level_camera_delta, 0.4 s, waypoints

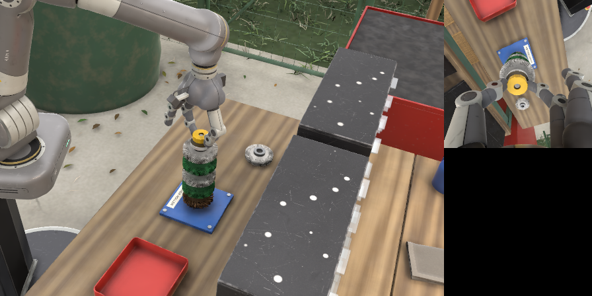R -2 750 957, 0 100 0, -65 0 76, 34, tips 0 -31 176, 30 95 176, 0 26 178, -30 97 175. Camera 1012, 4 64 77, 100 -7 0

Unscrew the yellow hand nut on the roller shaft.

R499499500500507500508t500495500i500501500m500504500r500501500
